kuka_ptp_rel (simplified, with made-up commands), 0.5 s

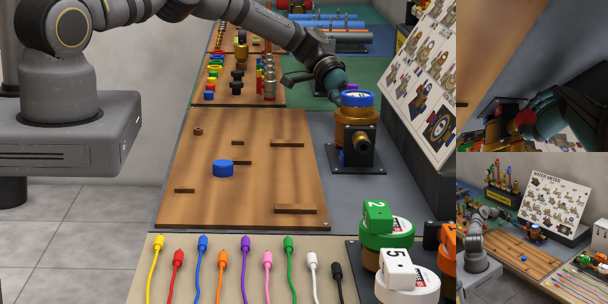R joints -48 78 -35 49 -30 72 -16, 573 110 873, -3 -100 -2, 71 -1 -71, 26, tips 12 19 104, 19 56 105, 5 58 105. Torso joints 531. Base. Camera 389 -1261 1264, -3 95 -32, 100 3 0

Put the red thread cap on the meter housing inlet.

PTP_REL {A1 -0.06, A2 -0.71, A3 -0.19, A4 1.58, A5 -0.23, A6 -1.02, A7 0.18}
GRIP(29.0)
SET_thumb({thumb_x -1.4, thumb_y -18.7, thumb_z 4.2})
SET_index({index_x 1.6, index_y 11.7, index_z 2.5})
SET_middle({middle_x 0.3, middle_y 8.7, middle_z 2.7})
